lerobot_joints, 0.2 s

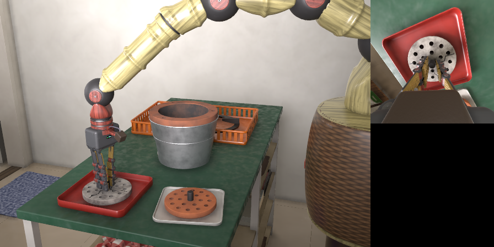R joints -26 61 19 52 0 48 34, 720 335 45, 0 0 -100, -14 -99 0, 21. Torso joints 294. Base. Camera -41 1164 611, 47 -82 -33, -87 -50 -2
{"j1.pos": -25.8, "j2.pos": 60.7, "j3.pos": 19.1, "j4.pos": 52.0, "j5.pos": 0.2, "j6.pos": 47.5, "j7.pos": 33.6, "grip.pos": 16, "t1.pos": 293.6, "forward.pos": 0.0, "left.pos": 0.0, "turn_left.pos": 0.0}

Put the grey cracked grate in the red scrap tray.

{"j1.pos": -25.8, "j2.pos": 60.8, "j3.pos": 19.1, "j4.pos": 51.9, "j5.pos": 0.1, "j6.pos": 47.5, "j7.pos": 33.7, "grip.pos": 32, "t1.pos": 293.5, "forward.pos": 0.3, "left.pos": 0.0, "turn_left.pos": 0.0}
